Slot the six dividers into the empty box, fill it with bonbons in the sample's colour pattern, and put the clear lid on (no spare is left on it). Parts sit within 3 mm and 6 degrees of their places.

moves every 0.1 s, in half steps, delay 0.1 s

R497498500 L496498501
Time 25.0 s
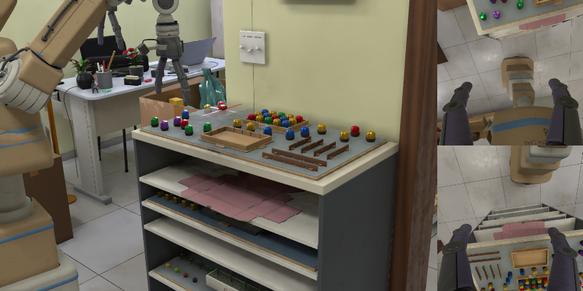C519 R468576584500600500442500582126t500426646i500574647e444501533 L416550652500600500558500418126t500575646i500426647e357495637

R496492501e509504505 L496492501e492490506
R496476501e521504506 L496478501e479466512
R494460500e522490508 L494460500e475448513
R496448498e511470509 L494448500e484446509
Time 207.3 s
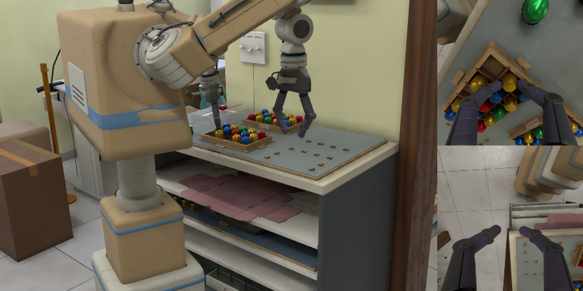C519 R541591541500600500434500575030t500476646i500523646e539503490 L496624666514599500498500600023t500519646i500480646e449532696

hold
Lt500497499i500505499
Lt500499500i500502500
Lt500501500i500499500
Lt500504500i500497500
hold
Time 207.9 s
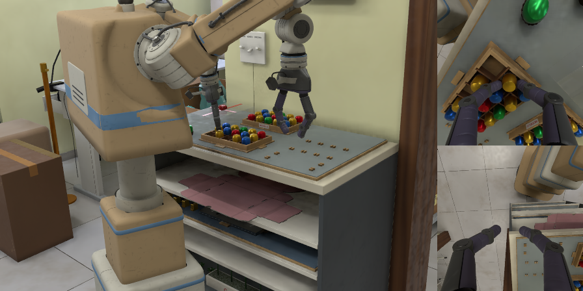C519 R541591541500600500434500575030t500476646i500523646e539503490 L496624666514599500498500600025t500520646i500478647e449532696

hold
Lt500502500i500500499
hold
L499494498
L499478498
L497462500t500502500
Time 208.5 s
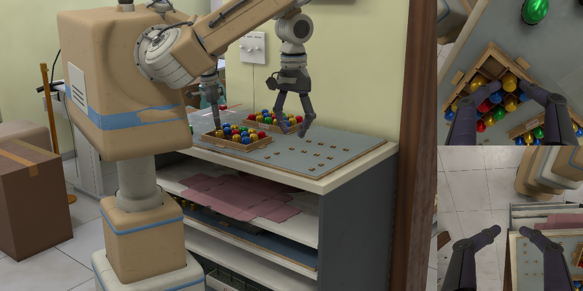C519 R541591541500600500434500575030t500476646i500523646e539503490 L496624666514599500498500600030t500523646i500477646e448531696

L488462502501500502500t500501500i500500501
L473474505501500504500
L449486514499500508500
L426494523500500513500
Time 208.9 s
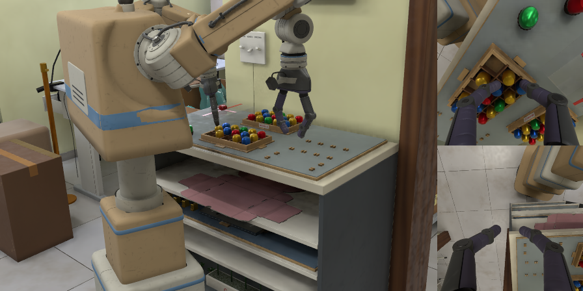C519 R541591541500600500434500575030t500476646i500523646e539503490 L493618667512599500498500600031t500524646i500477647e444528697

L411496528500500516500e449492517
L413498527500500516500
L433498520499500511500
L452500514499500508500
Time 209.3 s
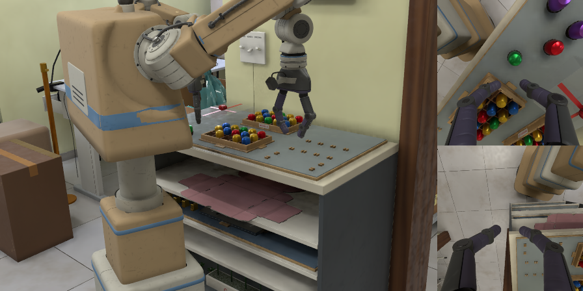C519 R541591541500600500434500575030t500476646i500523646e538503489 L476618672503600500498500600031t500524646i500477647e433528701

L474500506
hold
L499496498
hold
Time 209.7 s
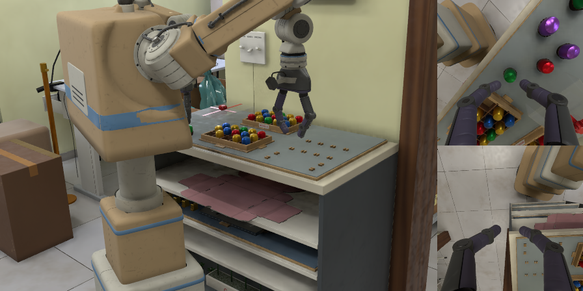C519 R541591541500600500434500575030t500476646i500523646e538503490 L471618674500600500498500600031t500524646i500477647e431528701

L499500498t500502500i500498500
L496514498
L496530498i500498500
L497532500
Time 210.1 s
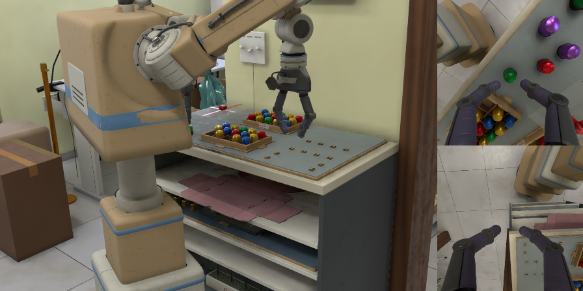C519 R541591541500600500434500575030t500476646i500523646e538503490 L471620674500600500498500600034t500526646i500475647e431530701

L497528500
L496516498
hold
hold
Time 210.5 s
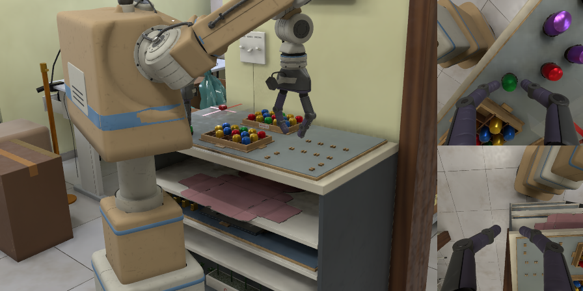C519 R541591541500600500434500575030t500476646i500523646e538503490 L471625674500600500498500600035t500526646i500475647e432533702

hold
Lt500495500i500506500
hold
Lt500495500i500506500
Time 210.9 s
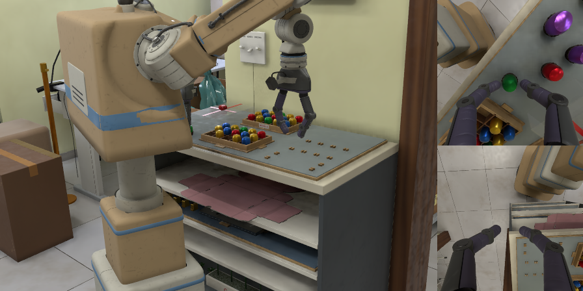C519 R541591541500600500434500575030t500476646i500523646e538503490 L471625674500600500498500600027t500522646i500479647e432533702

Lt500495500i500506500
Lt500498500i500501500
Lt500497499i500506498
L499494498t500496498i500508497
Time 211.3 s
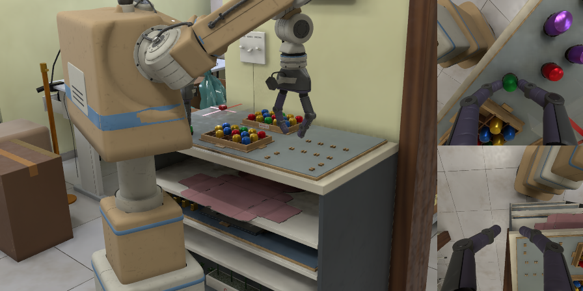C519 R541591541500600500434500575030t500476646i500523646e538503490 L471625674500600500498500600024t500520646i500480647e432533702

L500474497t500495498i500509497
L503452495
L517442483e522454486
L533448467e548446476
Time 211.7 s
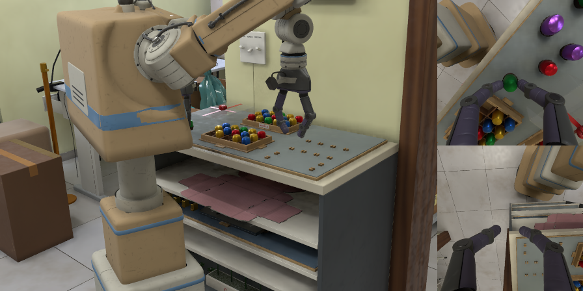C519 R541591541500600500434500575030t500476646i500523646e539503490 L472618673500600500498500600022t500520646i500482647e432528701

L557466450501500502500
L571486435
L582496426
L583498425
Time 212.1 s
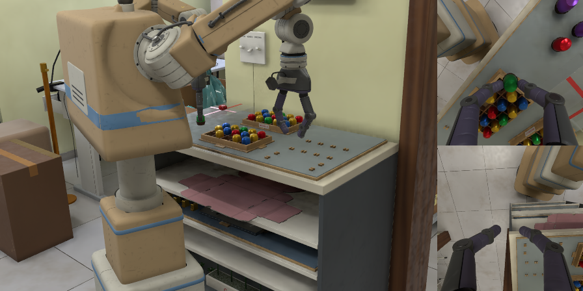C519 R541591541500600500434500575030t500476646i500523646e539503490 L486614661499600501498499600022t500520646i500482647e451522693

L580498427
L570500434e573498441
L554500449
L536498465
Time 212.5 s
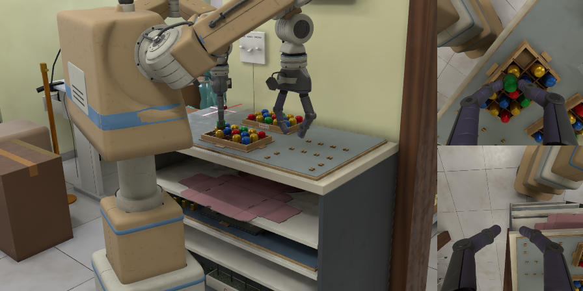C519 R541591541500600500434500575030t500476646i500523646e539503490 L501614648499600501498499600022t500520646i500482647e466522680

L519498482
hold
hold
hold
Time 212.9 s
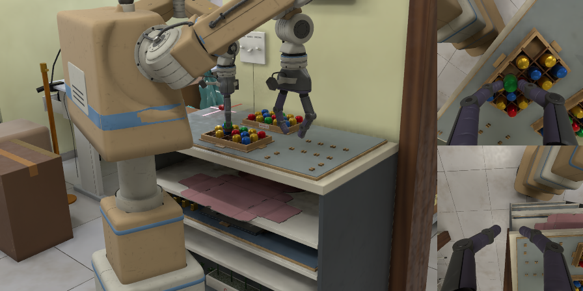C519 R541591541500600500434500575030t500476646i500523646e539503490 L504614645499600500498500600022t500520646i500482647e469522678

hold
hold
L496496501
hold
hold
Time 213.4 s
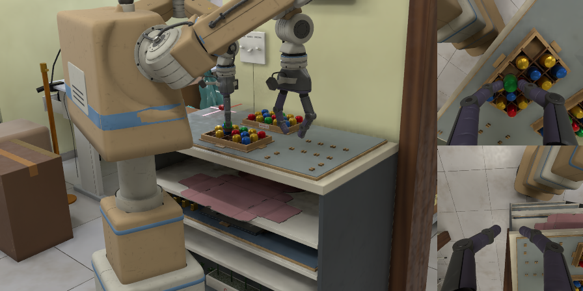C519 R541591541500600500434500575030t500476646i500523646e539503490 L504614645499600500498500600022t500520646i500482647e468522679

hold
L497516500
L496534498
L496542501
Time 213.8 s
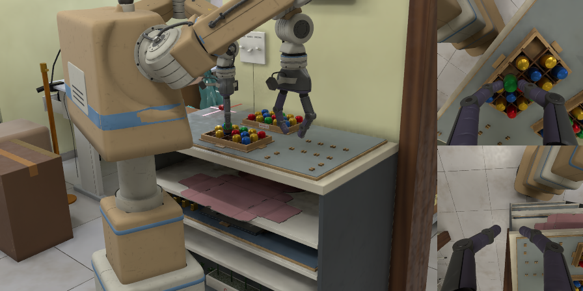C519 R541591541500600500434500575030t500476646i500523646e539503490 L504618645499600500498500600022t500520646i500482647e469524678

L496534501
L497524500
L497518500
L497510500
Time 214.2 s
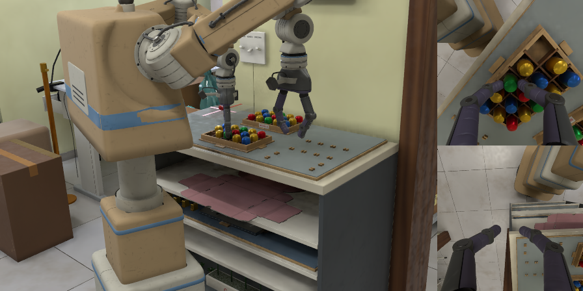C519 R541591541500600500434500575030t500476646i500523646e539503490 L504624645499600500498500600022t500520646i500482647e470528678

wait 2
Lt500496499i500505498
Lt500499500i500502500
Lt500501500i500499500
Lt500503500i500497500
Lt500504500i500497500
hold
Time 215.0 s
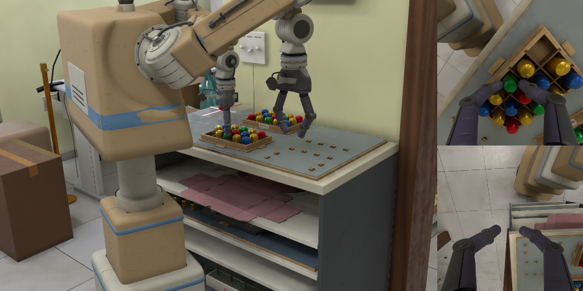C519 R541591541500600500434500575030t500476646i500523646e539503490 L503625645499600500498500600028t500524646i500479647e471529678

Lt500501500i500498500
Lt500499500
L497494500i500498500
L497478500i500499500
L496464501i500499500
L489464509
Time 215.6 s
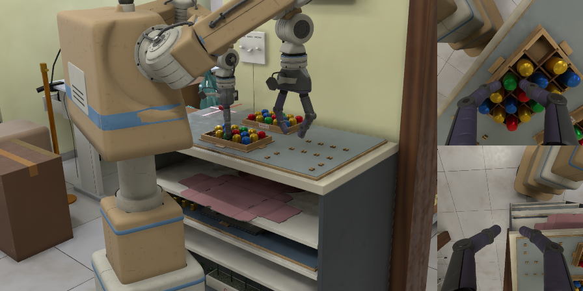C519 R541591541500600500434500575030t500476646i500523646e539503490 L503621646499600500498500600030t500523646i500477647e470527679

L483474520t500501500
L465484542500504500500
L449492564500506500500e445488546
L437496577500506500500
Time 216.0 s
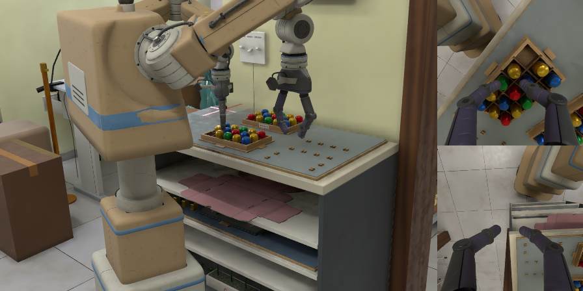C519 R541591541500600500434500575030t500476646i500523646e539503490 L497618653500600500500500600031t500524646i500477647e462524686

L432498584500506500500
L430500585500506500500
L432498584500506500500
L430498582501508502500
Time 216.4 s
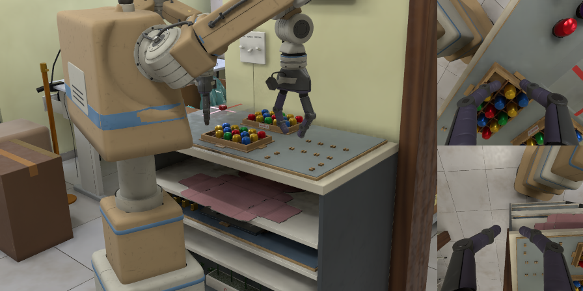C519 R541591541500600500434500575030t500476646i500523646e539503490 L483618671500600500504500600031t500524646i500477647e443525697

L434498579501508502500
L437498577501506502500
L443498569500504500500e424508515
L454498554501504502500
